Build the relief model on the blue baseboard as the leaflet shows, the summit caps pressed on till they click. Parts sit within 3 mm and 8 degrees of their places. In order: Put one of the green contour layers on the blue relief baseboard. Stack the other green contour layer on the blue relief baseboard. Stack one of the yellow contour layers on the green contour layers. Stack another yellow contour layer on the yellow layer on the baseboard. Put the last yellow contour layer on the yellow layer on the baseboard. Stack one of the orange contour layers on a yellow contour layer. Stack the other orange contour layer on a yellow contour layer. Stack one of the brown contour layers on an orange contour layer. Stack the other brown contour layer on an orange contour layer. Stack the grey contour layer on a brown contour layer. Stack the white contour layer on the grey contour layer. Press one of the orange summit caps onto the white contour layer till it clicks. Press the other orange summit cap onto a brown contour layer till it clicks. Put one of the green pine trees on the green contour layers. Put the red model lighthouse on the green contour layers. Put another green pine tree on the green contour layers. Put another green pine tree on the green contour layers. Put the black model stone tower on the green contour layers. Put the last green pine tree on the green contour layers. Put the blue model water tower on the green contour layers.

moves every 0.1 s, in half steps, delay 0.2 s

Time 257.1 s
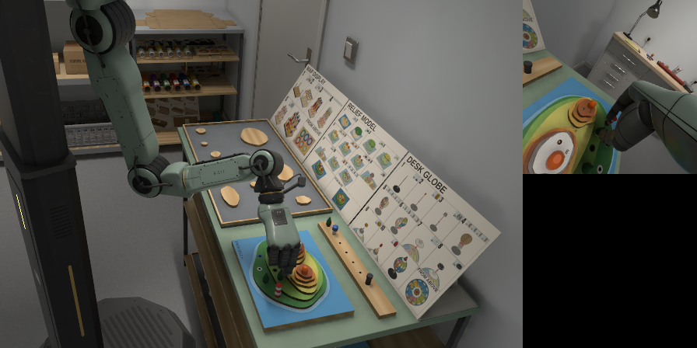C532 R534700465502600495531495405010t520535648i521578650m508551583r486548576e442676515

R597490512500492500500m500500503r500500502
R602510511500492500500m500500503
R602520511500492500500m500500502
R602522511500492498500
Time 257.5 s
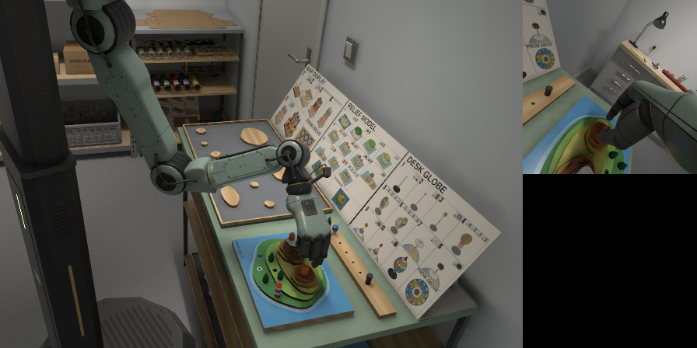C532 R555697467501600495537495407011t519535649i521578650m508552588r486549579e459669513

R600522511500492498500m500500501
R597522512500492498500
R588520510499492496500
R576516508499492496500
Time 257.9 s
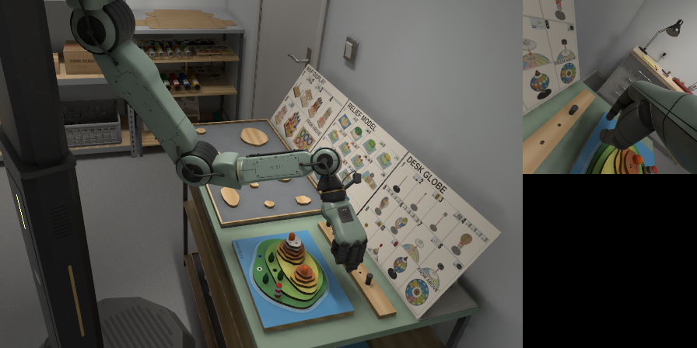C532 R577702470501600496542496409011t519535649i521578650m508552589r486549579e476659512

R562514507
R548510507500496498500
R524506504
R506502501
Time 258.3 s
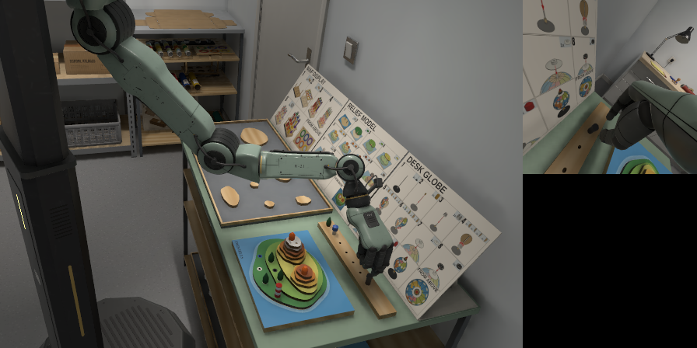C532 R592705471501600495546495411011t519535649i521578650m508552590r486549579e488648511

hold
hold
hold
hold
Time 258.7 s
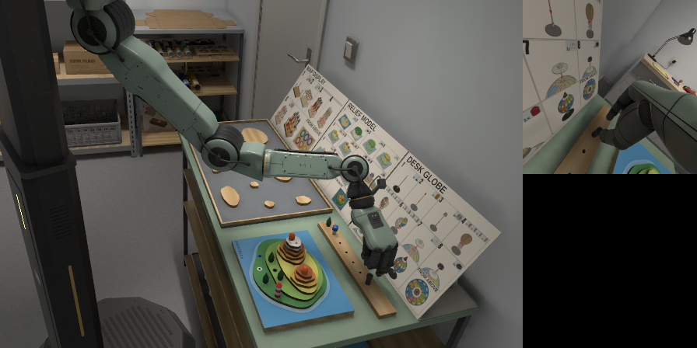C532 R592705472502600495546495411011t519535649i521578650m508552590r486549579e488648511

hold
hold
R498514502
R497530504
R497538504
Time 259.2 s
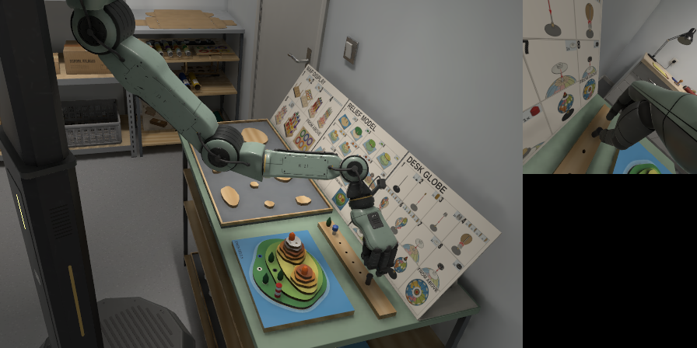C532 R592705472502600495546495411011t519535649i521578650m508552590r486549579e488648511

R500538502
R500532500
R500524500
R498514500
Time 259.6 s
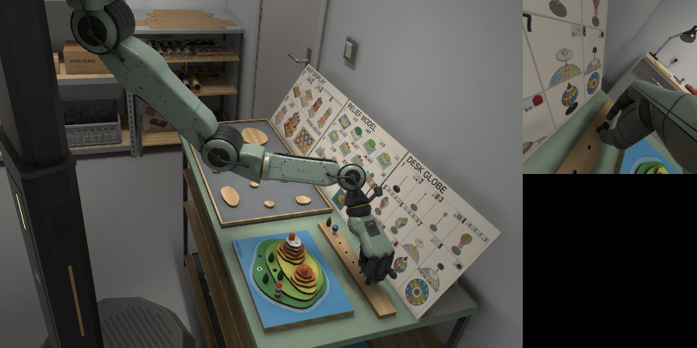C532 R592714472502600495546495411011t519535649i521578650m508552590r486549579e488648511

hold
hold
hold
Rt500505500i500496500
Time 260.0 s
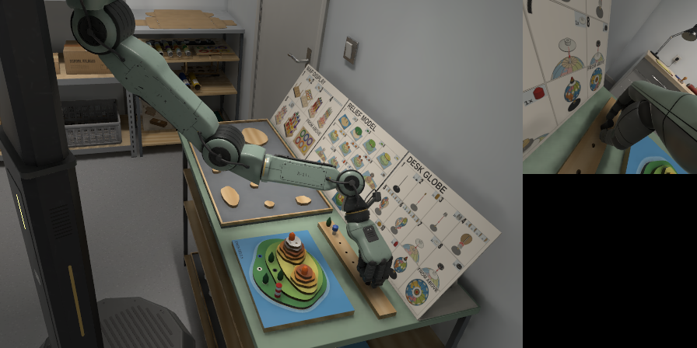C532 R592716472502600495546495411011t519535649i521578650m508552590r486549579e488648511

Rt500506500i500495500
Rt500506500i500494500
Rt500505500i501494500
Rt500502499i500497499
Rt500507498i501494498m500500498r500500499
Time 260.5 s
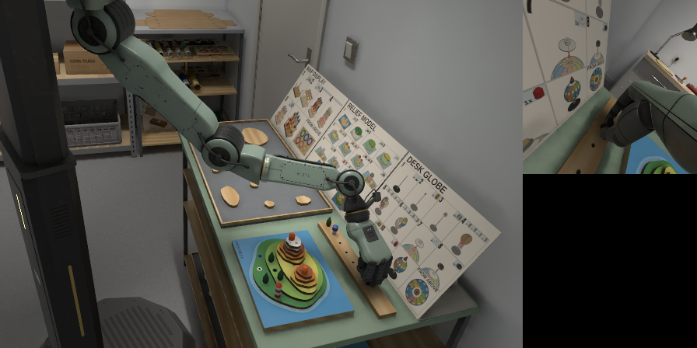C532 R592716472502600495546495411003t520541649i521573651m508552590r486549579e488648511

Rt501512496i502490496m500499496r500500496
Rt501513496i502489496
R498490500t502513496i502489496m500500496r500500496
R496472499m500500496r500500497
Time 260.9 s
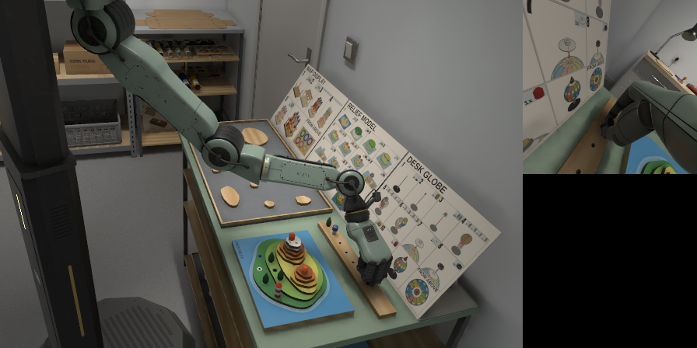C532 R592716472502600495546495411000t519542649i522571650m508552587r486549577e488648511

R486462499500498500500m500500496r500500497
R469462500500494500500m500500496r500501497
R453468501500492500500
R439474501500490500500m500500496r500501497
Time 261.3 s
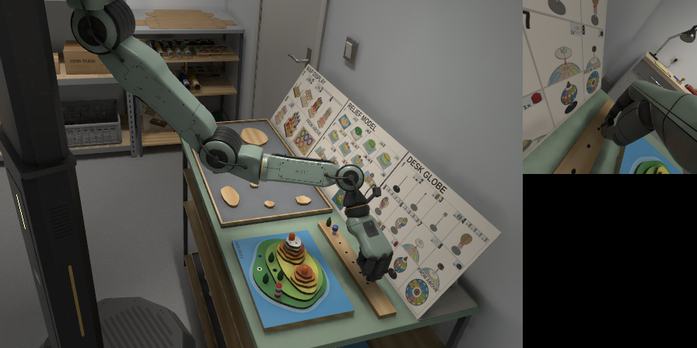C532 R590710472502600495547495412000t519543648i522571650m508552582r486549573e483653512

R431480501500490500500
R426480502500488502500m500501497r500501497
R420480501502486502500
R413478500502486502500
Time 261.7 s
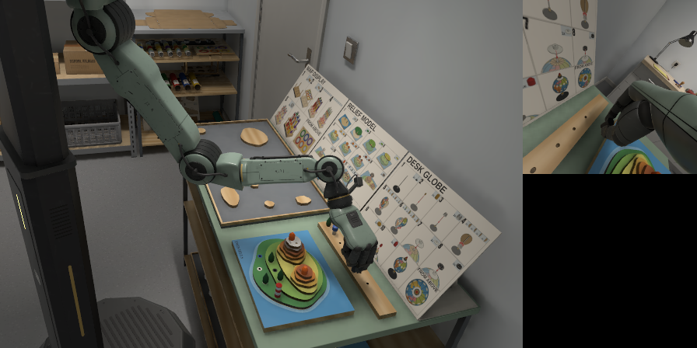C532 R576704472504600495554494416000t519543648i522571650m508552578r486550569e468664512

R404476500500486502500
R398474501500484502500
R396478503502484502500
R396486503502484502500
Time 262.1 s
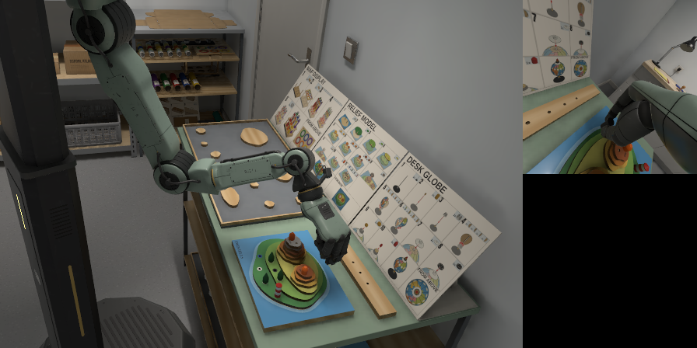C532 R556699472504600495563494422000t519543648i522571650m508553576r486551568e449673514

R406504503502484502500
R422522502500488502500
R447536500500492502500
R469542500
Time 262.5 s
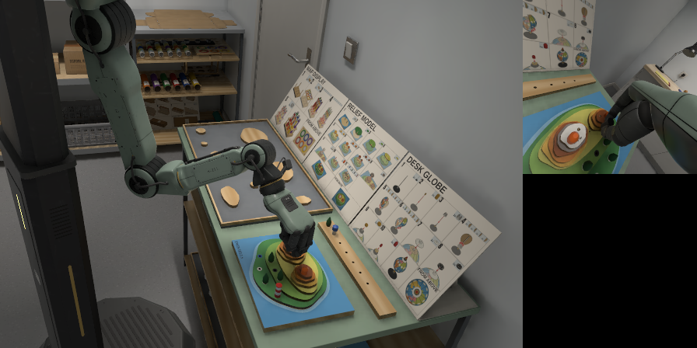C532 R534697473505600496572494431000t519543648i522571650m508553576r486551568e430678517

R488528500
R498510500
hold
hold
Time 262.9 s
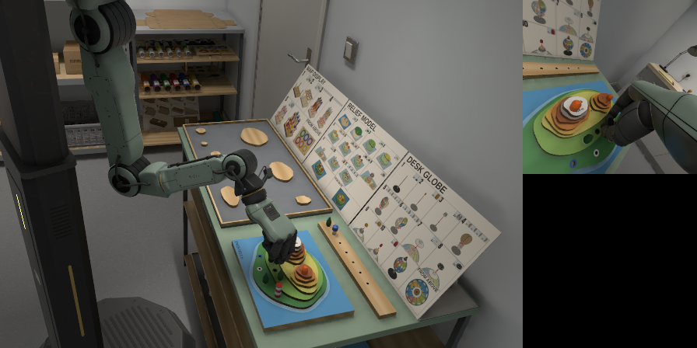C532 R528704473504600496574494432000t519543648i522571650m508553576r486551568e425679518

hold
Rt503512496i501489497m500501499r500501500
hold
hold
hold
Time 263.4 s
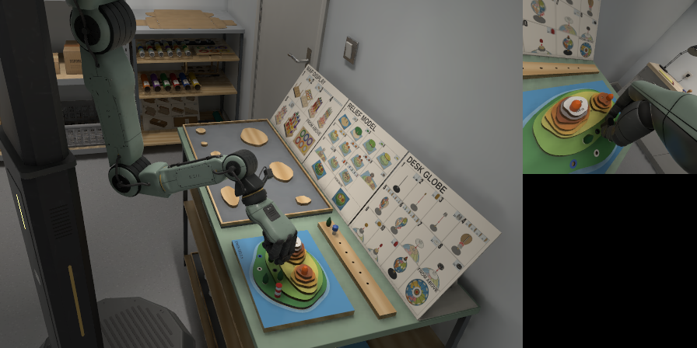C532 R528704473504600496573495432000t520543648i521571650m508554576r486551568e425679518

R498504502
R496508501
R496510501
R498512500
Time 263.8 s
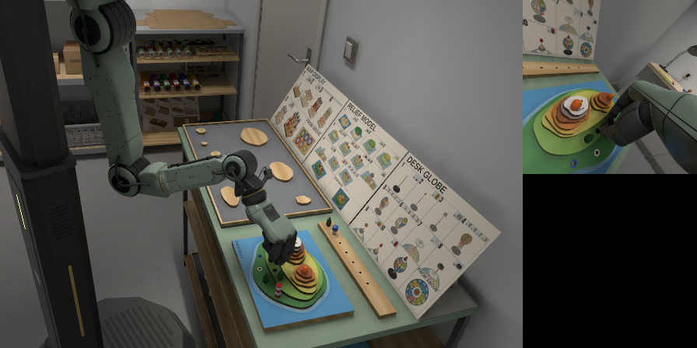C532 R528705473504600496573495432000t521543648i521571650m508554575r486552568e424679518

R500514500
R500512500
R500510500
R500510500
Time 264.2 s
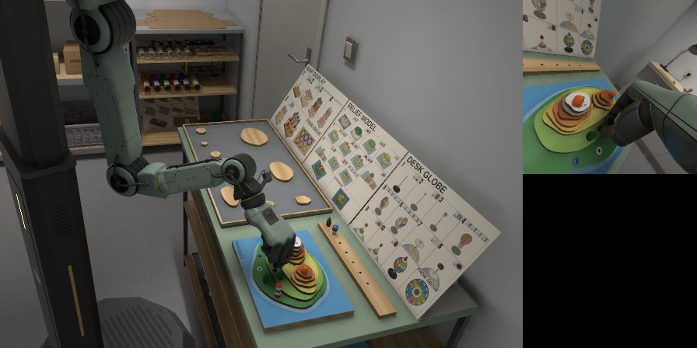C532 R528708473504600496573495432000t521543648i521571650m508554575r486552568e423679519

R500508500
R500506500
R500504500
hold
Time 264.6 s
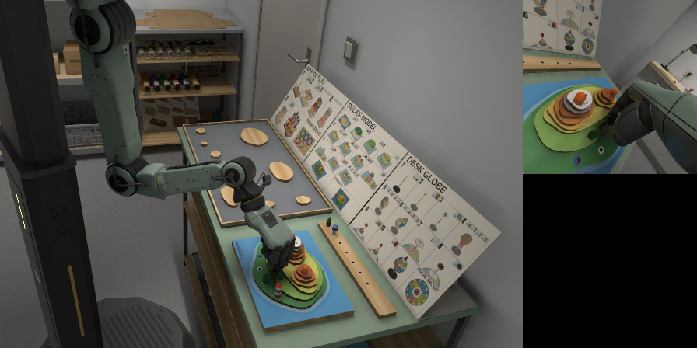C532 R528709473504600496573495432000t521543648i521571650m508554575r486552568e423679519

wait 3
R500504500t500506498i501494498
R500508500t500501500i500499500
R500506500t500499500i500501500
R500502500
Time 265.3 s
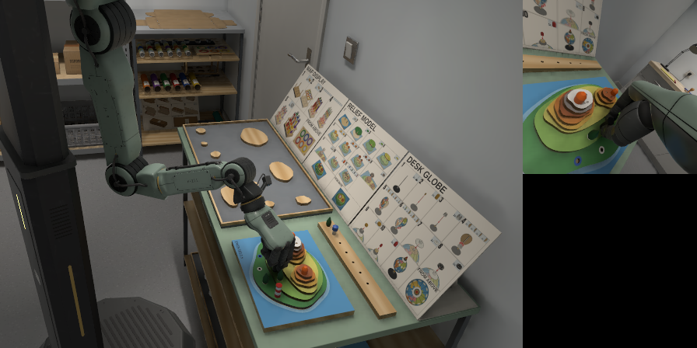C532 R528710473504600496573495432001t520543648i521572650m508554575r486552568e422679519

Rt500499500i500501500
Ri500501500
Rt500495500i499505500m500500501r500500501
R500496500t500494500m500500502r500498505
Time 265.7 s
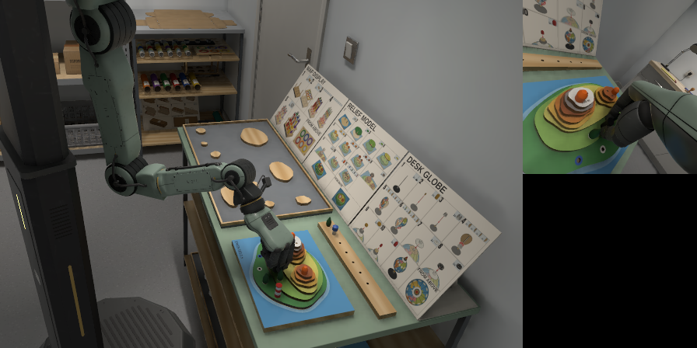C532 R528711473504600496573495432004t520541649i521573650m508554575r486552568e422679519

R500478500m500498508r500497508
R502456502m500499506r500498508
R508440512500498500500m500499509r500499506
R518432524t499499500
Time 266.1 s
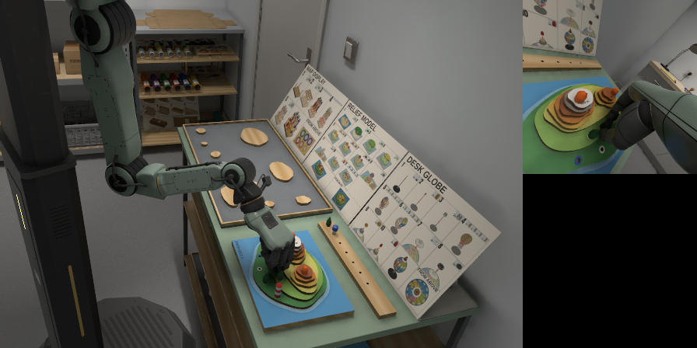C532 R528708473504600496573494432011t520535649i520578650m508552581r486549574e424679519

R535438543502496502500m499500506r500500502
R551448565502492500500
R561468577500492500500
R564488581500494500500
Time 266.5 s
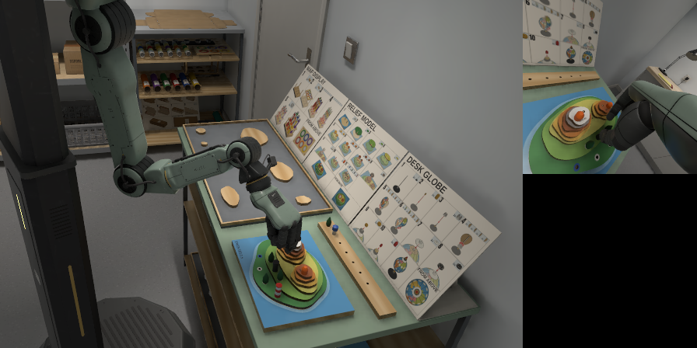C532 R534694480504600496575494434011t519535649i520578650m508552589r486548579e433678518

R564508583502494500500
R562524583502492500500
R562530581500492500500
R562532581500492498500
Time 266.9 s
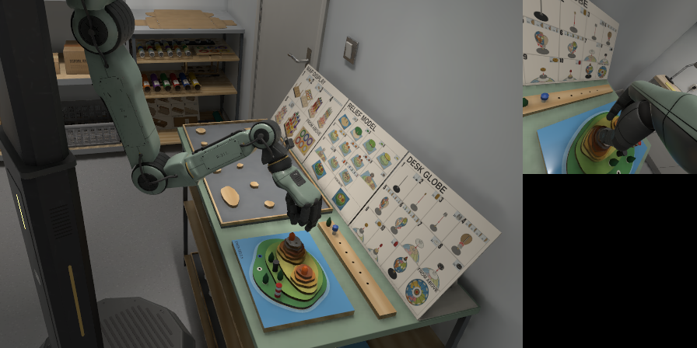C532 R548693499504600496579495438012t519535649i520578650m508552589r486549579e443676521

R562532581500492498500
R561530579502494498500
R556526572502494498500
R549524562500494498500
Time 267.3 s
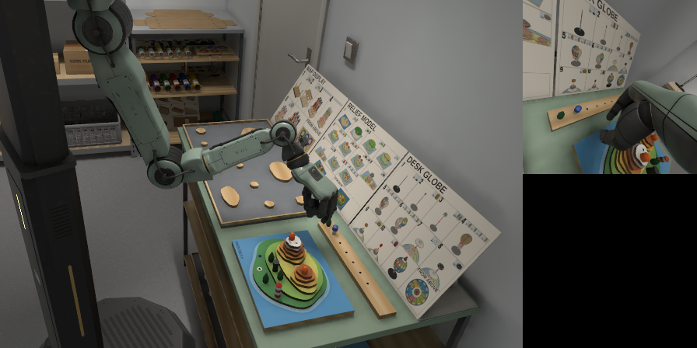C532 R561700517504600496582495443012t519535649i520578650m508552589r486549579e453672526

R539520550500496498500
R529514538502496498500
R515508519
R505502505
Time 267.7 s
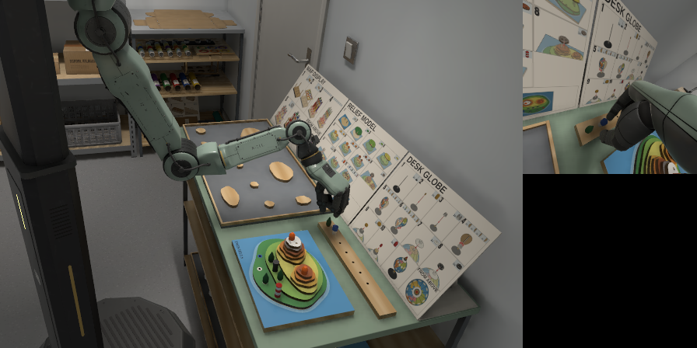C532 R572705530504600496584495446012t519535649i520578650m508552589r486549579e460669530

hold
hold
hold
hold
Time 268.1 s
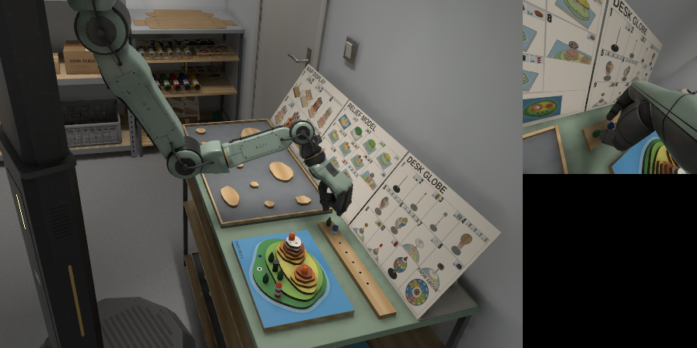C532 R573705532504600497584495446012t519535649i520578650m508552589r486549579e460669530

hold
R496514499
R492530500
R494538501
R498540502
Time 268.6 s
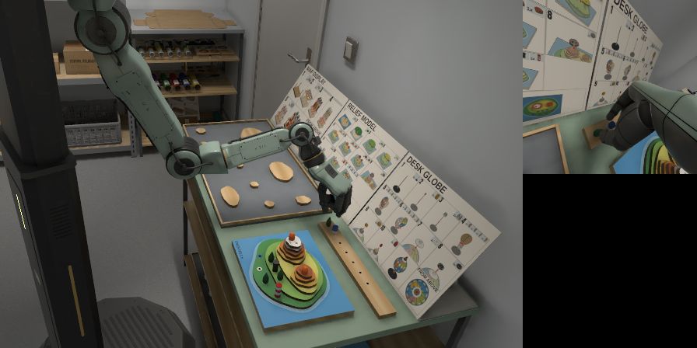C532 R572709532504600498584495446012t519535649i520578650m508552589r486549579e459669530

R500536500
R500526500
R500514500
hold
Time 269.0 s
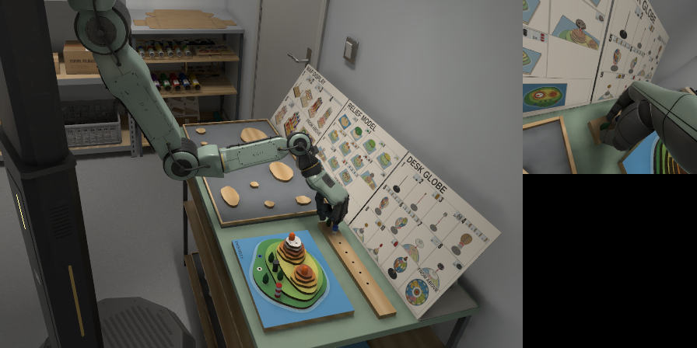C532 R572716532504600497584495446012t519535649i520578650m508552589r486549579e457670530

hold
hold
Rt500503500i500495500
Rt500505500i501494500
Ri501494500
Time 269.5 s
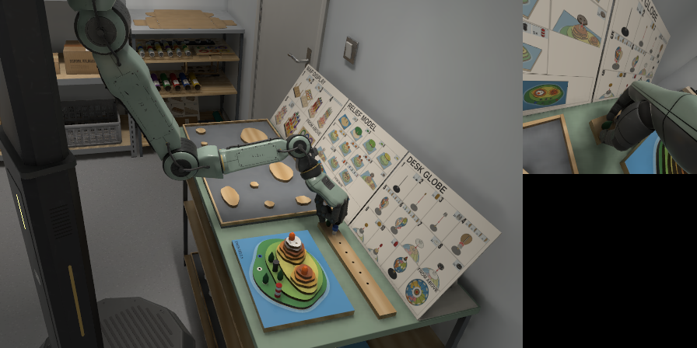C532 R572717532505600497584495446011t519535649i520577650m508552589r486549579e457670530

Rt500504500i501495500
Rt500504500
Rt500501500i500497499
Rt501505498i501492497m500500498r500500499
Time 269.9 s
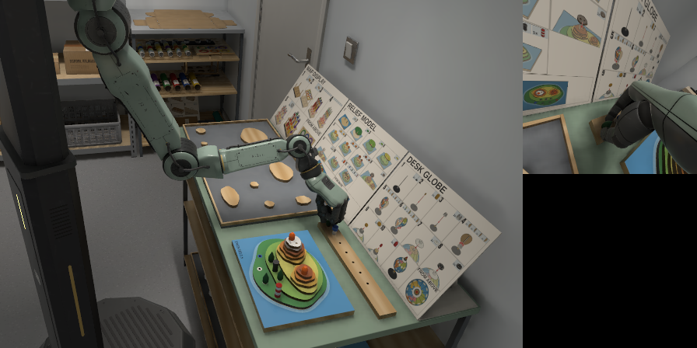C532 R572717532505600497584495446003t519539649i522572651m507552590r486549579e457670530

Rt501510497i502488496m501500496r500500496
R500490500t501513496i502488496
R500472500t501513496m500500496r500500496
R494454497500502500500m500500496r500500497
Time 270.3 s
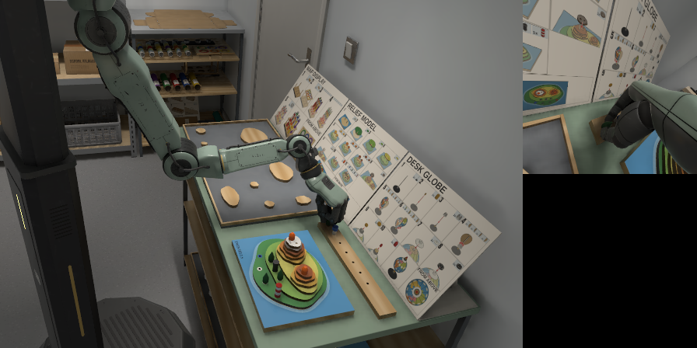C532 R572716532505600497584495446002t519540648i522569650m508552586r486549576e457670530

R488440488500506500500m500500496r500501497
R471442470500512500500m500500496r500501497
R451454448500520502500
R436464431500524502500m500500496r500501497
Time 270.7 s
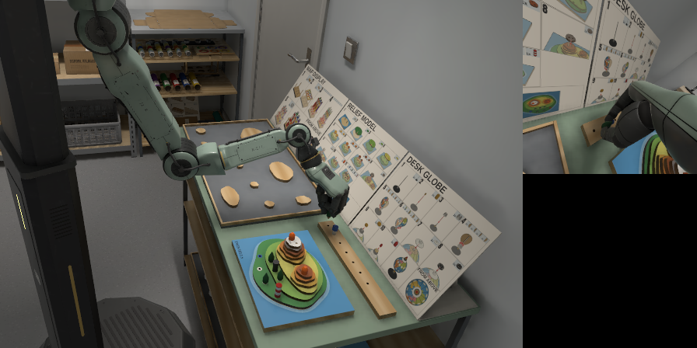C532 R569704529505600497581494442002t519540648i522570650m508553581r486550572e457670529

R429468426500526502500
R427468425498526502500m500501497r500501497
R429468426498526502500
R429470424500528502500
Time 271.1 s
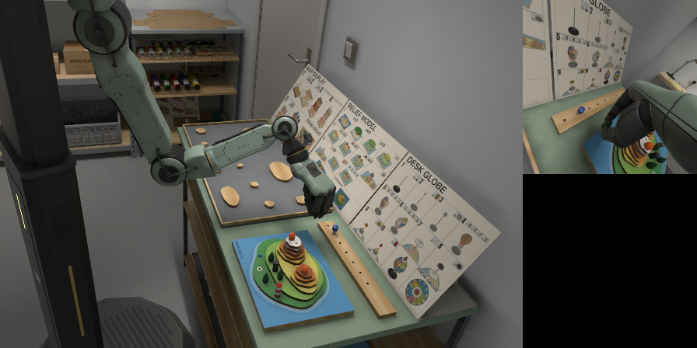C532 R554696513505600496569494428002t519540648i522570650m508553577r486551569e448674525

R429470424500528502500
R427478423500528502500
R427496423499528504500
R429514424497526504500
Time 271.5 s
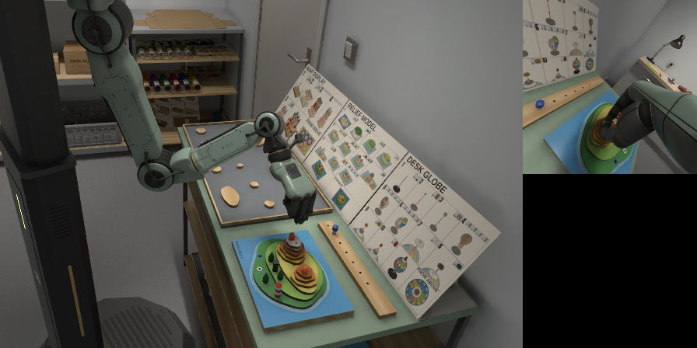C532 R538690496504600496553495415002t519540648i522570650m508554576r486551568e441676522

R430530426498526502500
R437542435498524502500
R450550450498520502500
R467554467498514502500
